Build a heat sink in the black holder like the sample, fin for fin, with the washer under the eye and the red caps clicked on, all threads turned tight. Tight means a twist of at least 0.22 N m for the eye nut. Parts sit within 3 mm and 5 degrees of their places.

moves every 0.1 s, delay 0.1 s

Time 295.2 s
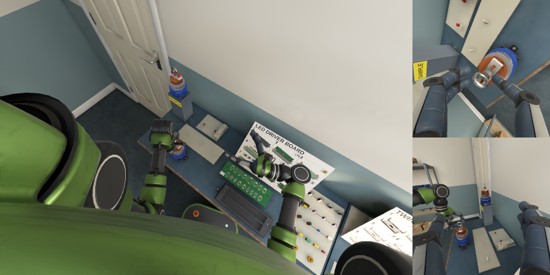C562 R533655328437500578578500563126t500425646i512574647m488574647e549652216 L455708356508586550485551415036t500527645i512474647m488474647e450653257

L500502499t500495500i500505500m500505500
Lt500495500i500505500m500505500
Lt500495500i500505500m500505500
Lt500495500i500505500m500505500
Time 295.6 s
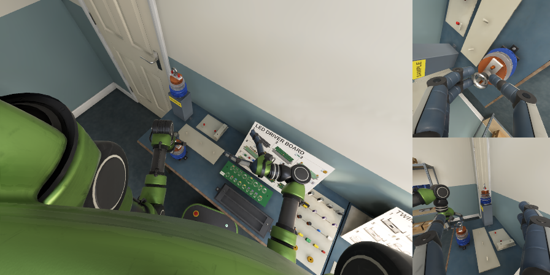C562 R533655328437500578578500563126t500425646i512574647m488574647e549652216 L455709356507586550487550415025t500521645i512480647m488480647e450653257

Lt500495500i500505500m500506500
Lt500495500i500505500m500500499
Lt500495500i500505500m500499499
Lt500498499i500502499m500504499
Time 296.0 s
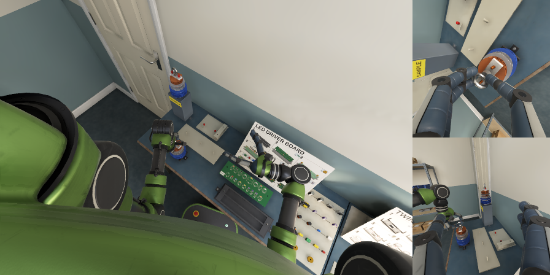C562 R533655328437500578578500563126t500425646i512574647m488574647e549652216 L455709356507586550487550415014t500515645i512486647m488484647e450653257

Lt500491496i500507497m500512497
Lt500483491i500513494m500518494
L500500499500503500500t500482491i500514494m500518493
L499500498500506500500t500493497i500506498m500510497
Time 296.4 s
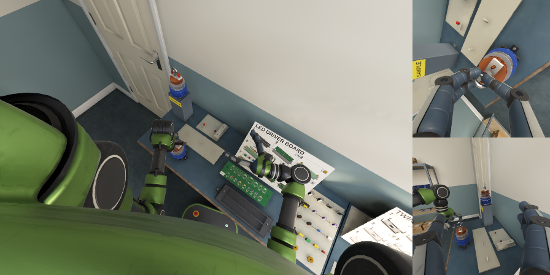C562 R533655328437500578578500563126t500425646i512574647m488574647e549652216 L455709356507586550487550415000t500505642i512494644m488490645e450653257

L499499498500507500500t500497499m500506498
L499498498500508500500m500506498
L499499498500507500500t500496499
L499499498500508500500
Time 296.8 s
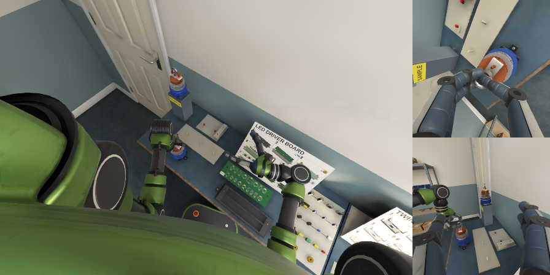C562 R533655328437500578578500563126t500425646i512574647m488574647e549652216 L455709356510586549482550415000t500503641i512496643m488493645e451653257

L499499499499507500500t500497499i500503499m500506498
L499499499499508501500t500499500i500502500m500505499
L499499499500508501500t500500501i500501501m500504499
L500499498500508501500t500502501i500500501m500503499
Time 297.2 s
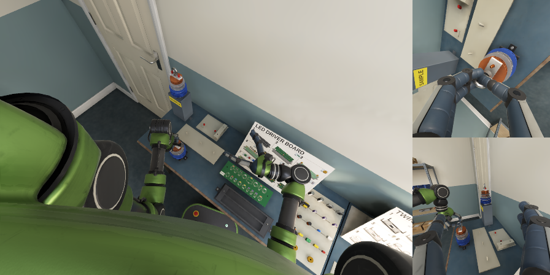C562 R533655328437500578578500563126t500425646i512574647m488574647e549652216 L455709356514587548476550417000t500503642i512495644m488492645e451653258

L500499498500508500500t500503502i500498501m500501500
L500499498500507500500t500503502
L499500498500506500500t500504502i500497501m500500499
L499500498500505500500m500500499
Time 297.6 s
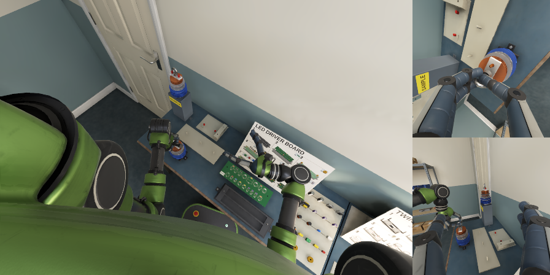C562 R533655328437500578578500563126t500425646i512574647m488574647e549652216 L455709356517587546470549419000t500505643i512494645m488492646e451653258

L499500498500504501500t500505502
L500500498500504501500m500499500
L500500499500504501500i500499500
L500500499500504500500
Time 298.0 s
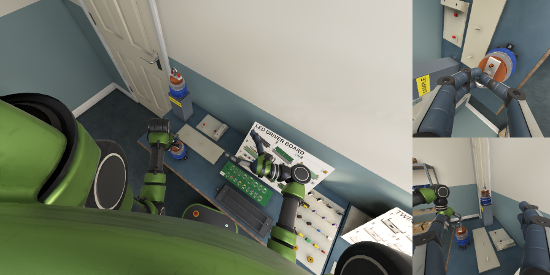C562 R533655328437500578578500563126t500425646i512574647m488574647e549652216 L455709356519587545467549419000t500505643i512492646m488491646e451653259

L500499499500500500500t500506502i500499500
hold
hold
hold
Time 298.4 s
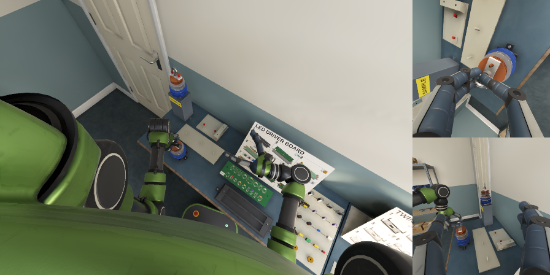C562 R533655328437500578578500563126t500425646i512574647m488574647e549652216 L455709356519587545467549419000t500505643i512491646m488491646e451653259

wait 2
L499500498501503500500
L499500498501505501500
L499500498500507501500
L500500498500508501500
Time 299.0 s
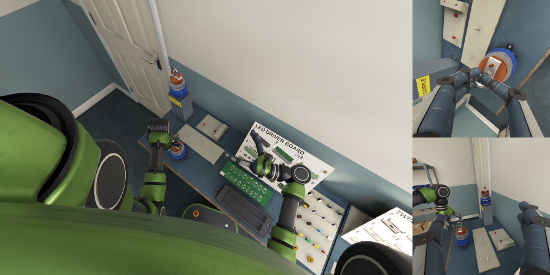C562 R533655328437500578578500563126t500425646i512574647m488574647e549652216 L455709356519587545466549420000t500505643i512491646m488492646e451653259

L500500499500509501500
L500500499500509501500
hold
L499500498500506500500
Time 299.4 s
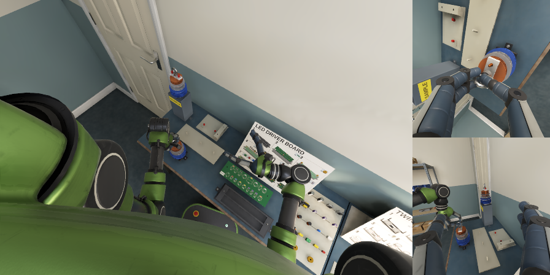C562 R533655328437500578578500563126t500425646i512574647m488574647e549652216 L455709356522588543460548422000t500506643i512491646m488491646e451653259

hold
L500499499500499500500
hold
hold
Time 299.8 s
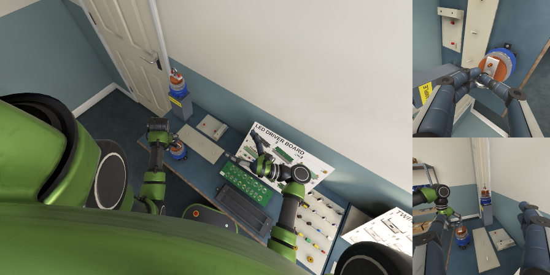C562 R533655328437500578578500563126t500425646i512574647m488574647e549652216 L454709356523588542458548423000t500506643i512491646m488491646e451653260

hold
hold
L500500499501503501500t500504502
L500500499501505501500
L500500499500507501500
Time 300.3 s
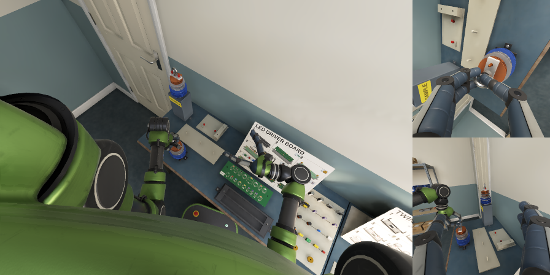C562 R533655328437500578578500563126t500425646i512574647m488574647e549652216 L455709356522588542459548422000t500506643i512491646m488491646e451653260

L499500499500508501500
L499500499500509501500
L500499499500498500500
hold
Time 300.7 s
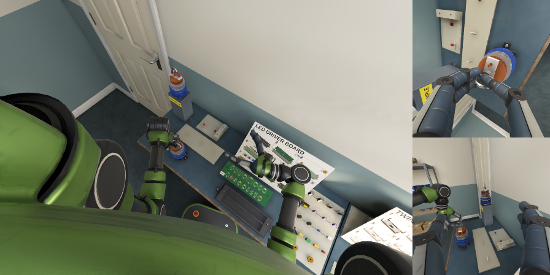C562 R533655328437500578578500563126t500425646i512574647m488574647e549652216 L454709356524588540454547425000t500506643i512491646m488491646e451653260

hold
hold
L500499498501500500500
L500500498501501500500
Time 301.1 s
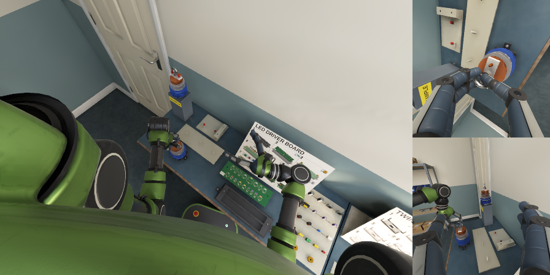C562 R533655328437500578578500563126t500425646i512574647m488574647e549652216 L455709356523588541457547423000t500507644i512491646m488491646e451653260

L499500498501503500500
L499500498500505500500
L499500498500507500500
L499500499500508500500
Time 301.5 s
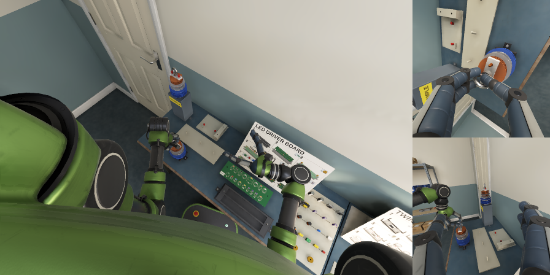C562 R533655328437500578578500563126t500425646i512574647m488574647e549652216 L454709356524588541456548424000t500507644i512491646m488491646e451653260

L499500499500508501500
L499500499499508501500
L500500499499508501500
L500500499500507501500
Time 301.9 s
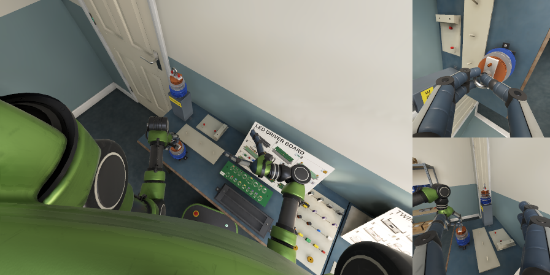C562 R533655328437500578578500563126t500425646i512574647m488574647e549652216 L454709356527588539450547427000t500507644i512491646m488491646e451653261

L500500499500505501500
hold
hold
hold
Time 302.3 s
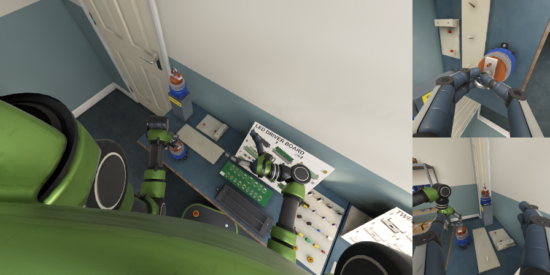C562 R533655328437500578578500563126t500425646i512574647m488574647e549652216 L454709356528589537446546429000t500507644i512491646m488491646e451653262

L499500498500504501500
L499500498500506501500
L499500499500507501500
L499500499500508501500
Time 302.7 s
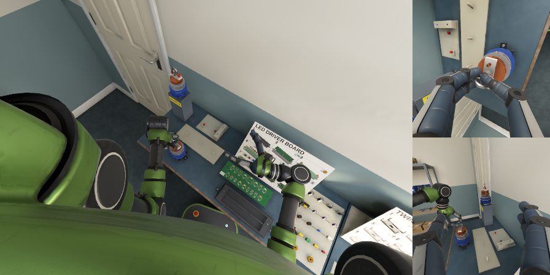C562 R533655328437500578578500563126t500425646i512574647m488574647e549652216 L454709356529589535444546431000t500507644i512491646m488491646e451653262

L499500499500508501500
L499500499500508501500
L499500499500508502500
L499500499500508502500
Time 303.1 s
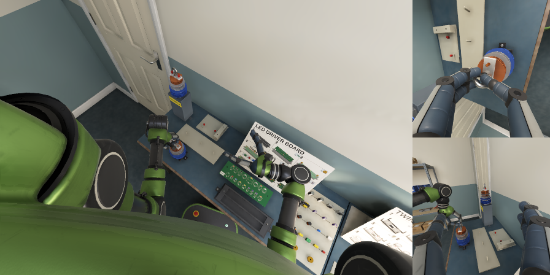C562 R533655328437500578578500563126t500425646i512574647m488574647e549652216 L454709356531589533439545435000t500507644i512491646m488491646e451653263

hold
L500500499500504501500
hold
hold
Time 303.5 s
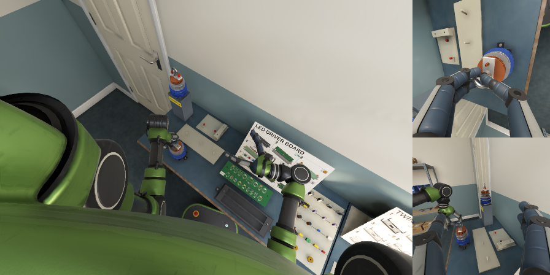C562 R533655328437500578578500563126t500425646i512574647m488574647e549652216 L454709356531590531435544438000t500507644i512491646m488491646e451653263

hold
L500500499500504501500
L500500499500506501500
L499500499500507501500
L499500499500508501500
L499500499500508502500
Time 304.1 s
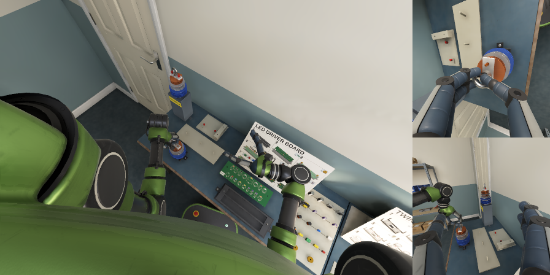C562 R533655328437500578578500563126t500425646i512574647m488574647e549652216 L454709356532590529433543440000t500507644i512491646m488491646e451653264

L499500499499508502500
L500500499499509502500
L500500499499508502500
L500500499500507501500
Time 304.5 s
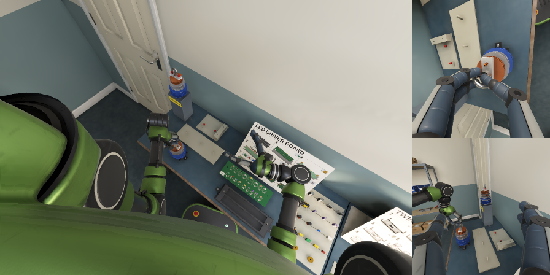C562 R533655328437500578578500563126t500425646i512574647m488574647e549652216 L454709356533591525428542445000t500507644i512491646m488491646e451653265

hold
hold
hold
hold
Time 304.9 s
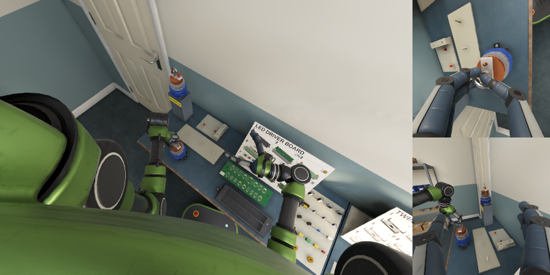C562 R533655328437500578578500563126t500425646i512574647m488574647e549652216 L454709356534591523425541448000t500507644i512491646m488491646e451653266

L500500499501496500500
L500500498502491499500t500508502i500496501m500496501
L500500498502487499500t500515502i500488501m500489501
L501500498502486498500t500519502i500484500m500484501
L501500498502490499500t500520502i500487500m500483501
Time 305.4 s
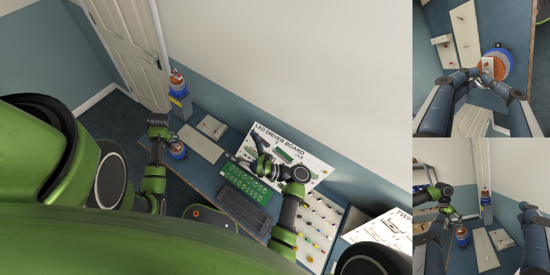C562 R533655328437500578578500563126t500425646i512574647m488574647e549652216 L454709356533591527430542443004t500509643i512487647m488490646e451653265

Lt500515501m500488500
L500498499t500505500m500495500
L500496499t500501500m500499500
L500493499t500498500m500502500
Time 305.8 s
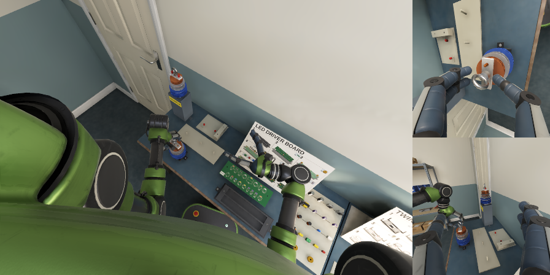C562 R533655328437500578578500563126t500425646i512574647m488574647e549652216 L454709356531590531435544438039t500529646i512475647m488472647e451653263

L500490499
L500484499m500501500
L500479499501499499500
L500478498502493497500
